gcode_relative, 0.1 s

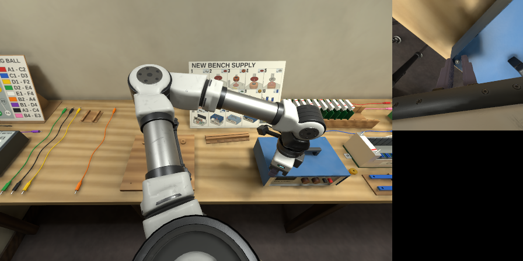R 525 -254 109, 0 0 -100, 84 -54 0, 16. Base. Head 0 48. Camera 249 0 613, 67 0 -74, 0 -100 0

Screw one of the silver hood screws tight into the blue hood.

G4 P0
